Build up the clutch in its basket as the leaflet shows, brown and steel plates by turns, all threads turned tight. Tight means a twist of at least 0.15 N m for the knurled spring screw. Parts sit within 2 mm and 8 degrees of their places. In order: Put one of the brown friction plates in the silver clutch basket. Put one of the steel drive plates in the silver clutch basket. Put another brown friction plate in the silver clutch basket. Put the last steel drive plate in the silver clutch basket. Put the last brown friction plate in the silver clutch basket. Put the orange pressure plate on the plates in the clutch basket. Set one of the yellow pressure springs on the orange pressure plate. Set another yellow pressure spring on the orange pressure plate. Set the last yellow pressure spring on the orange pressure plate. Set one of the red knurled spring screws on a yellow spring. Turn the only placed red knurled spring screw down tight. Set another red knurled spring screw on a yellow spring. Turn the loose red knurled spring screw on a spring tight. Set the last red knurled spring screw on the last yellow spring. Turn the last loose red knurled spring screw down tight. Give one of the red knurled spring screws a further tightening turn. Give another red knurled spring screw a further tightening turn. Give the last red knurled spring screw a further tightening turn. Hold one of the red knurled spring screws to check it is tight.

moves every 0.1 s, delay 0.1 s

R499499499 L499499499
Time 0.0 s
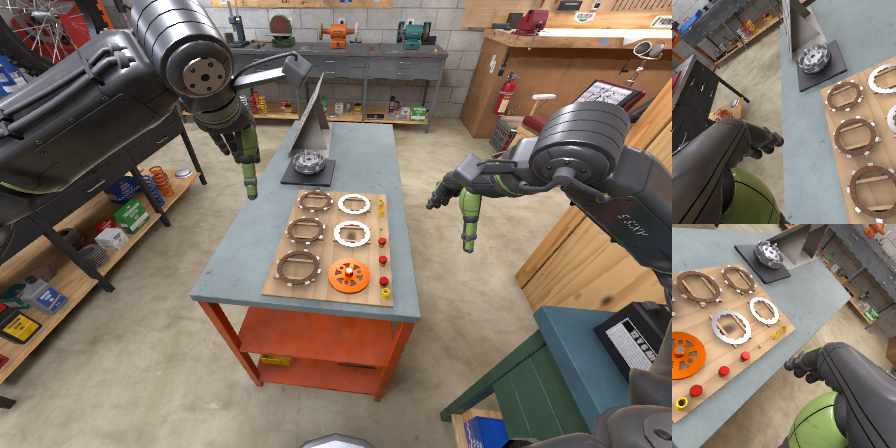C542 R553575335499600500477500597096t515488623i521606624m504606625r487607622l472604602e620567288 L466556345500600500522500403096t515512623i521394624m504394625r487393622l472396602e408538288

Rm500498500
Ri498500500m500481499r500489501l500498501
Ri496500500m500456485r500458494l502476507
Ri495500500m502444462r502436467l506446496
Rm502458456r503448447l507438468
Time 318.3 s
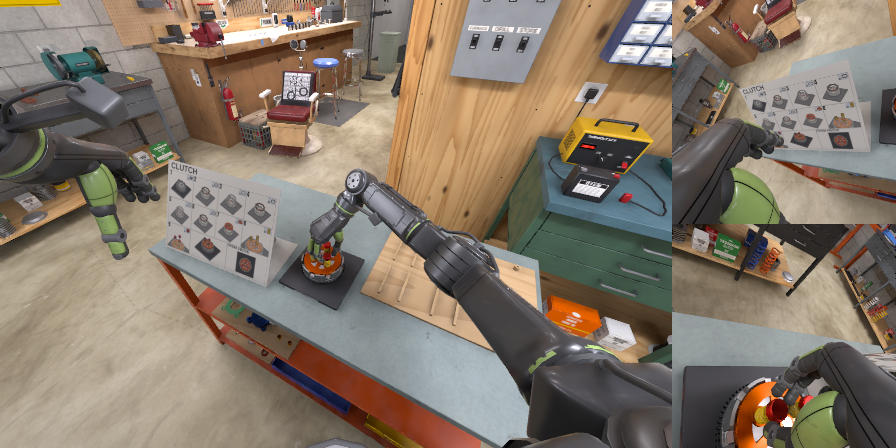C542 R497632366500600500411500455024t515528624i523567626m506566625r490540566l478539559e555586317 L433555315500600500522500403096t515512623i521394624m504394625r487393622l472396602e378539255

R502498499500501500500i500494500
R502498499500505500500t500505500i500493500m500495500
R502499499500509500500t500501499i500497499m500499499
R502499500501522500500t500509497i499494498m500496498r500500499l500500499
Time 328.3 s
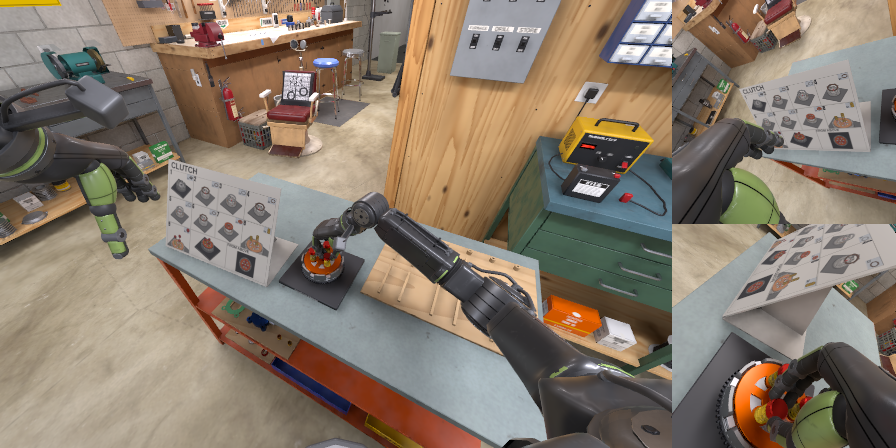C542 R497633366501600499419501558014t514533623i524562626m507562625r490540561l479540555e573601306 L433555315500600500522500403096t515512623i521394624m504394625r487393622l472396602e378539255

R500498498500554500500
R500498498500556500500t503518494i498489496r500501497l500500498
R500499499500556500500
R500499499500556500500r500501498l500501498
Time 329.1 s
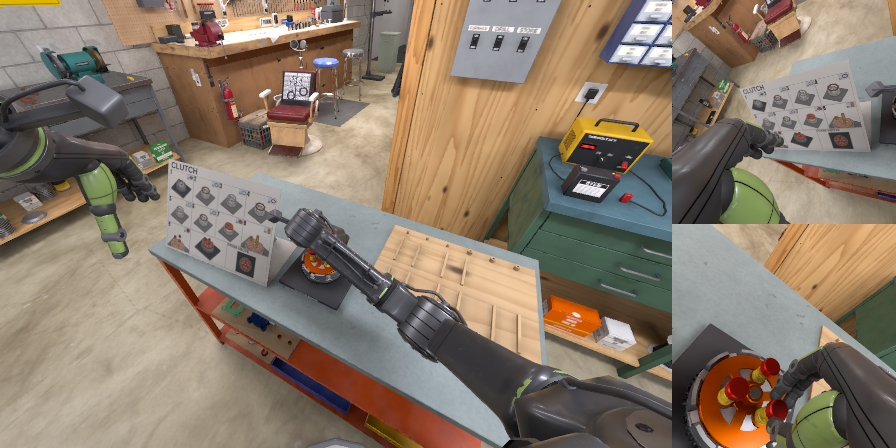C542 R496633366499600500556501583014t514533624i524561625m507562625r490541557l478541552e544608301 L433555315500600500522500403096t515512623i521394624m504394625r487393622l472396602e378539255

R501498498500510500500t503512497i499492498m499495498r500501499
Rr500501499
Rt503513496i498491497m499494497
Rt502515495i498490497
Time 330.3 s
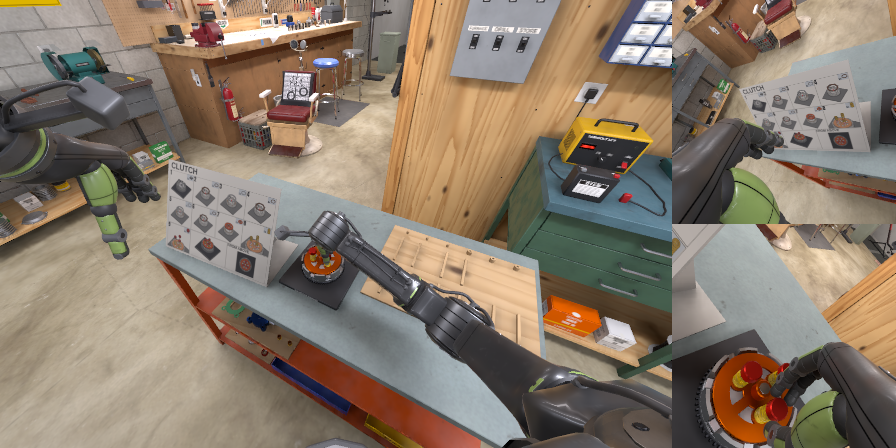C542 R496634365501600499493501600023t515528624i525566626m506566625r490543556l478542551e557609301 L433555315500600500522500403096t515512623i521394624m504394625r487393622l472396602e378539255

R502498500500449501500l501498505
R502498501500449501500
R501499501500449501500r500500502
R501498501500449501500l500500502
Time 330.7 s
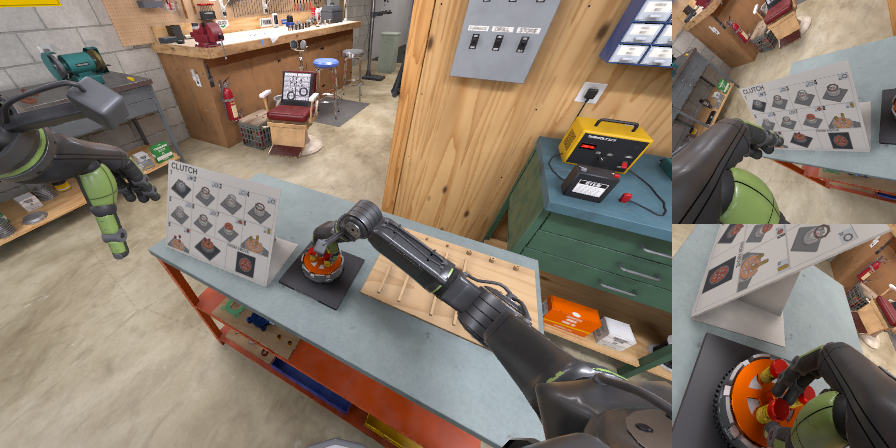C542 R496634365501600500426501567024t515528624i524567625m507566625r490542560l479539556e571604303 L433555315500600500522500403096t515512623i521394624m504394625r487393622l472396602e378539255

R501498501500449500500i500499500r500500502
R501499501500449500500r500500502l500500502
R500499500500448500500l500500502
R500499499500448500500r500500502
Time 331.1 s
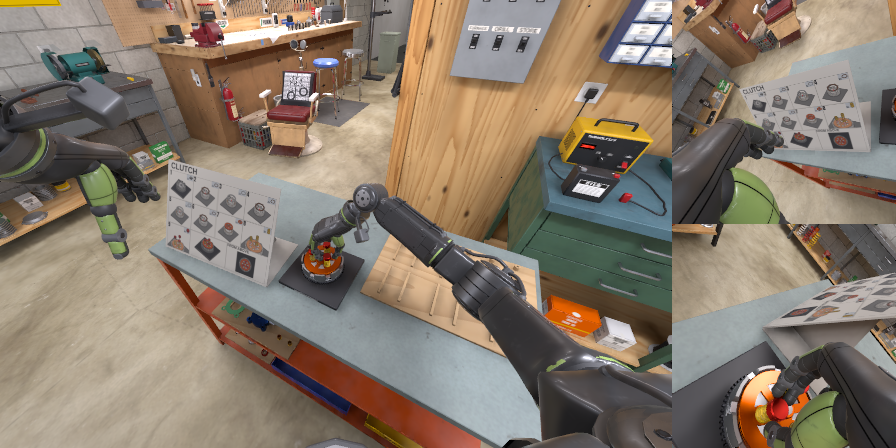C542 R497633366501600500400501498023t515528624i524566625m507566625r490542562l478539558e568595311 L433555315500600500522500403096t515512623i521394624m504394625r487393622l472396602e378539255

R500498498500461501500
R501498498500482501500r500500502l501500501
R502499499r500499501
Rr500499501
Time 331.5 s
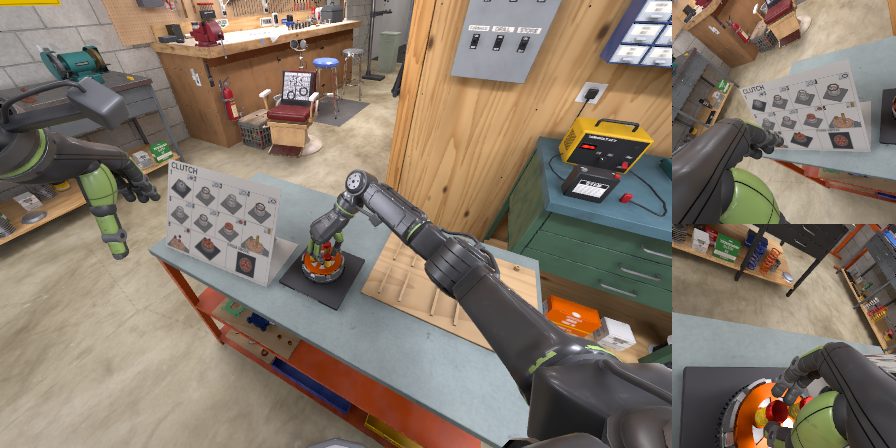C542 R497633366500600500411500454023t515528624i524566625m507566625r490542564l479539559e556587317 L433555315500600500522500403096t515512623i521394624m504394625r487393622l472396602e378539254

Rm500499500r500499501
Rt500504500i500496500m500495500
R501498501500502500500
R502498501500505500500t500504500i500496500m500495500
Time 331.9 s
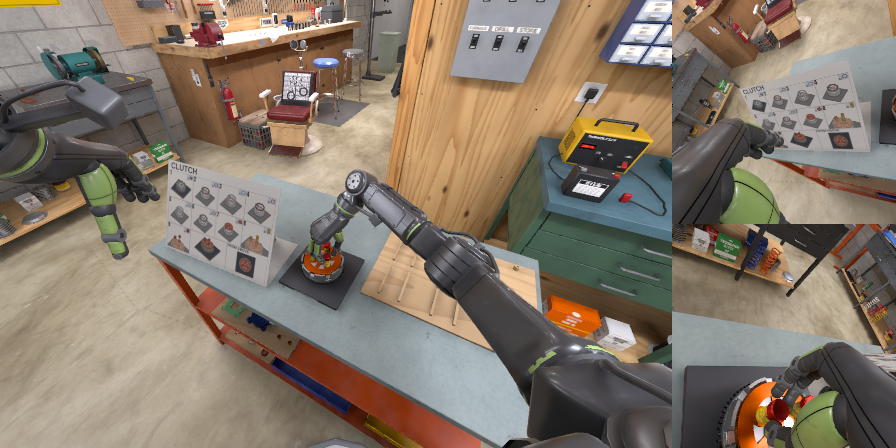C542 R497633366500600500411500455020t515530624i524564625m507564625r490540565l479539559e555586317 L433555315500600500522500403096t515512623i521394624m504394625r487393622l472396602e378539255

R502499500500509500500t500501500m500501500
R502499499500522500500t500506498i499496499m499496498l500500499
R502499499501540500500t501513496i499493498m499492497r500500497l500500497
R502499499501551500500m499493497
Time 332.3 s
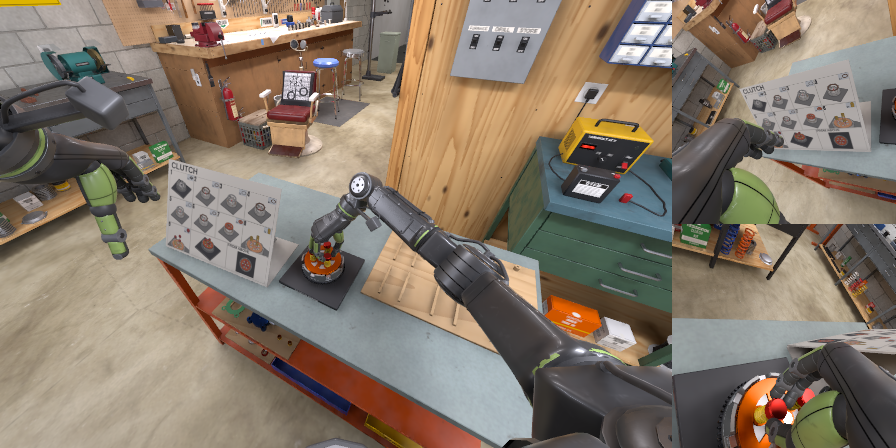C542 R497633366501600500402501478016t515532624i524563626m506563625r490540565l479539559e560590315 L433555315500600500522500403096t515512623i521394624m504394625r487393622l472396602e378539255

R502498499500552501500i499492497m500493497e527524479
R501498499500551501500t502514496i498491497m500492497r500500497l501501498
R500498499500551501500t502516494i498490496m500491496l501501498
R500498498500551501500i498490497r499500497l501501498
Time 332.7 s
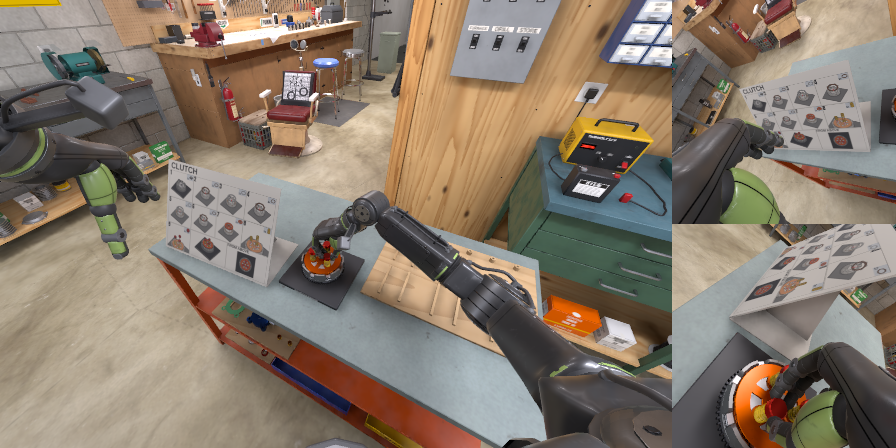C542 R497633366501600500414501552014t515533624i524563625m506561625r491540562l479540556e572600307 L433555315500600500522500403096t515512623i521394624m504394625r487393622l472396602e378539255

R500498498500553501500t502518494i498489497r499500497l500500498
R500498498500555500500l500500498
R499498498499556500500r500501497l500500498
R499499498499556500500
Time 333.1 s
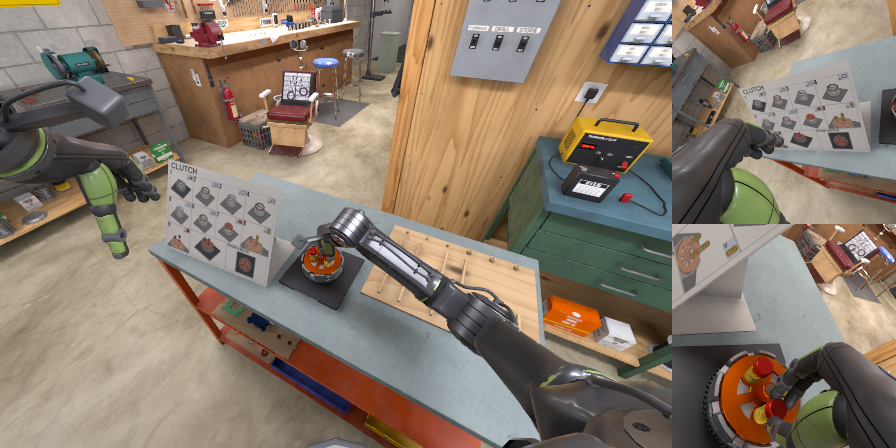C542 R496634366500600500477500597014t515533624i524562625m506561625r490540559l479540553e566607302 L433555315500600500522500403096t515512623i521394624m504394625r487393622l472396602e378539255

R499499499499556499500l500501498
R500499499499552499500
R500499499499542499500t503518494m500491497r500501499
R500498499499529499500
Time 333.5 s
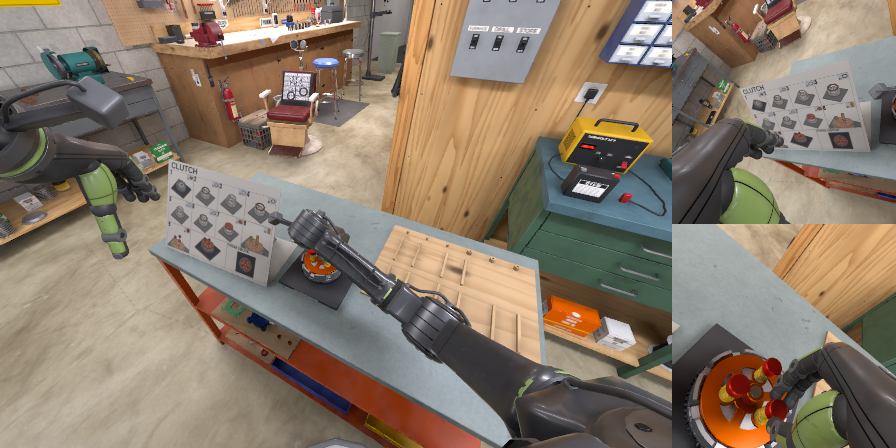C542 R496633366499600500552501585014t514533624i524562625m506561625r490541557l478541551e546609301 L433555315500600500522500403096t515512623i521394624m504394625r487393622l472396602e378539255

R501498499500515499500
Rr499501499
Rt503515495i498492497m499493497
Rt503513497i499493498m500494498
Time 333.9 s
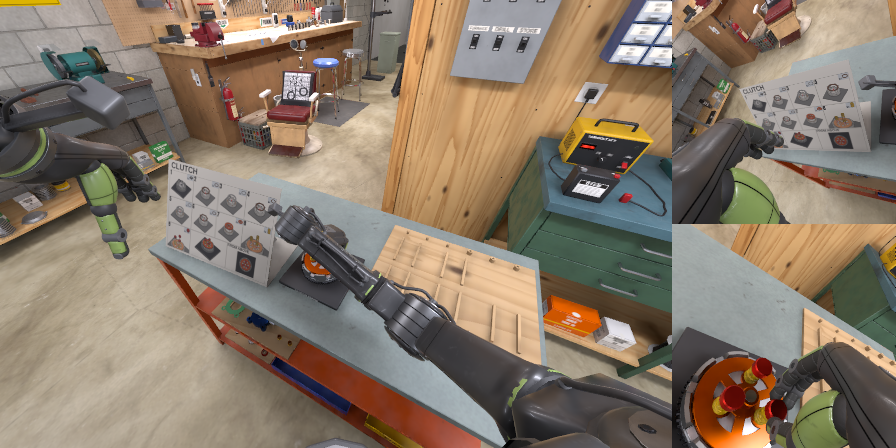C542 R496633366500600500568500574014t515532624i524562625m506561625r490542556l478541551e538607301 L433555315500600500522500403096t515512623i521394624m504394625r487393622l472396602e378539255

Rt503513496r500501500
hold
hold
R501498499
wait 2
R501498499500494500500t501508497i499495498m499496498
R501498499500486500500t500502500i500499500m500499500e515502502
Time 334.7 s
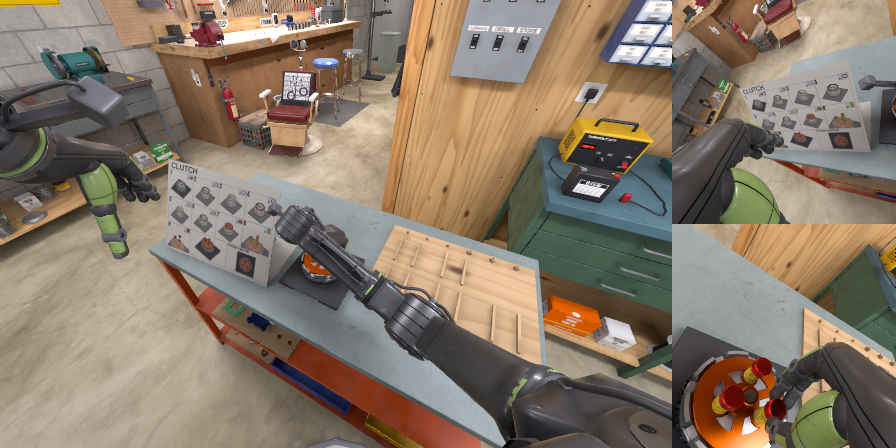C542 R496633366500600500568500574014t515532624i524562626m507561626r490543556l478541551e538606301 L433555315500600500522500403096t515512623i521394624m504394625r487393622l472396602e378539255

R501498499500471501500t500498500i500501500m500502500
R501498499500457501500t500496500i500503500m501504500
R501499498500450501500t500496500i500504500m500504500
R501499498501449500500e547498501
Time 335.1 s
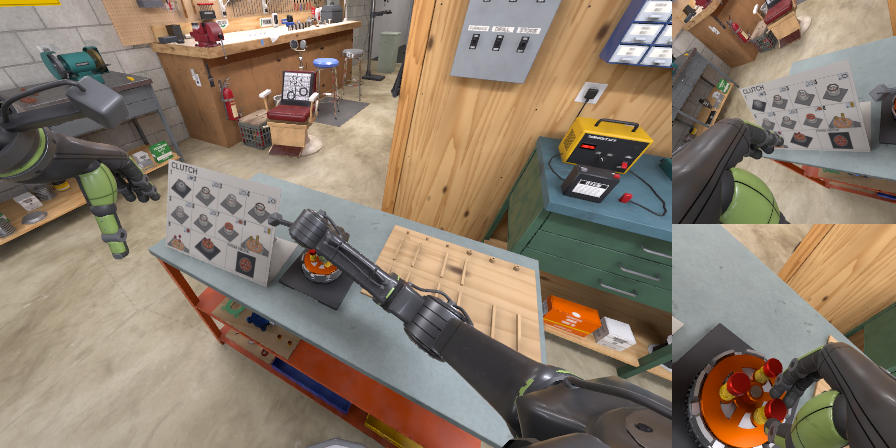C542 R496633366500600499533501595019t516530624i525564626m507564626r490543556l478541551e549609301 L433555315500600500522500403096t515512623i521394624m504394625r487393622l472396602e378539255

R501499499501449500500t500499500
R501499499500449500500
R502499500500449501500
R502499500500449501500
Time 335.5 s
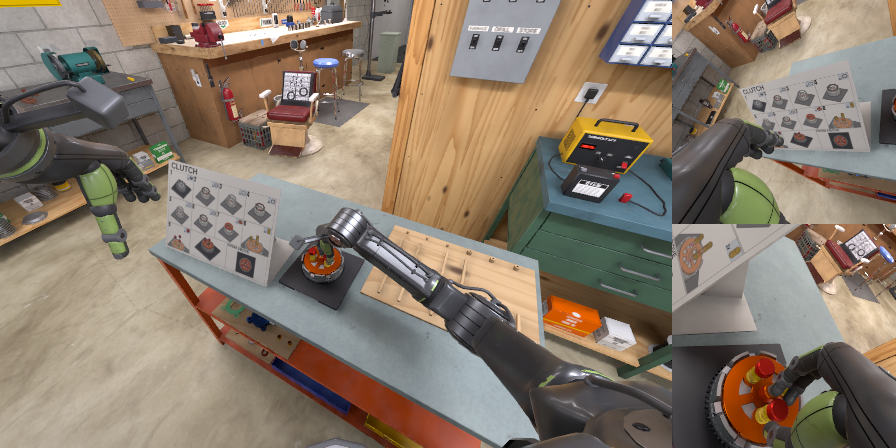C542 R496633365502600500458501591024t516528624i525567626m506566626r490543556l478541551e567606302 L433555315500600500522500403096t515512623i521394624m504394625r487393622l472396602e378539255

R502499501500449501500m501500499
R502500501500449500500
R502500501500449500500
R501499500499448500500i499499500m499501500r500498504l500500503
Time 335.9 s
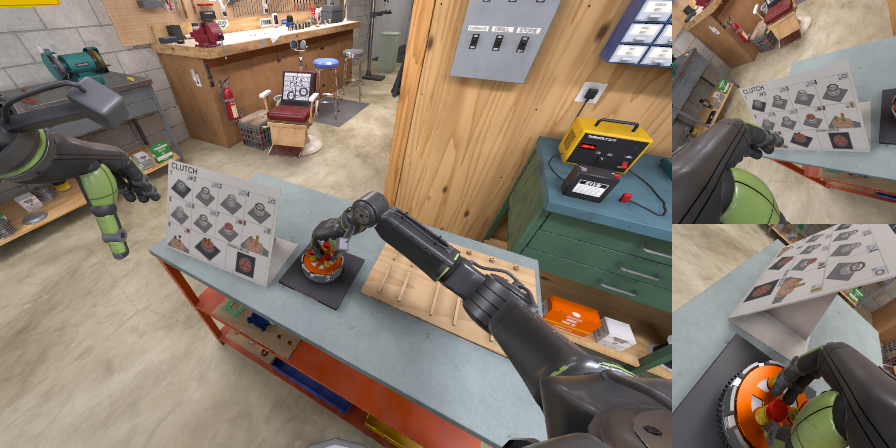C542 R496633365501600500407501537024t516528624i525567626m507566625r490543556l478541551e573598308 L433555315500600500522500403096t515512623i521394624m504394625r487393622l472396602e378539255

R500499500500448500500m499500500r500499504l500499503
R500498499500452500500r500499503
R500498498500469500500r500497504l501498504
R501498498r500498504l500500503
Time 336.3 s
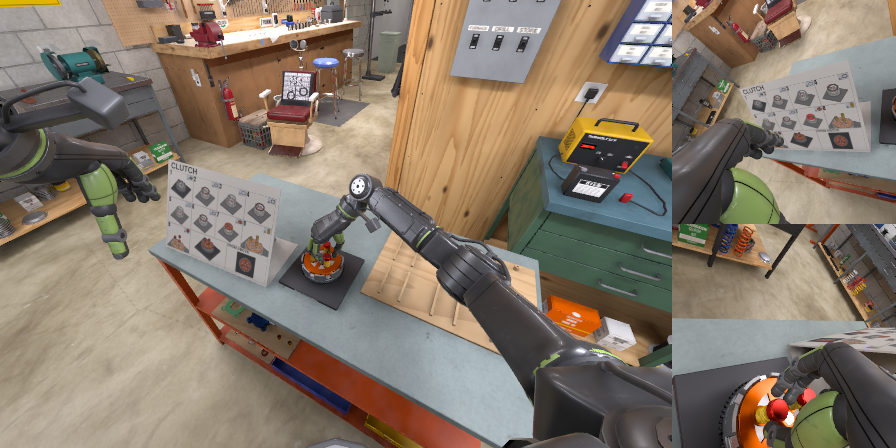C542 R497633366501600500407501464024t516528624i524566626m506567625r490542560l478541554e559588316 L433555315500600500522500403096t515512623i521394624m504394625r487393622l472396602e378539254

R502500498500498500500t499499500l500500503
Rr500500502l500500502
Rr500500502
Rr500500502
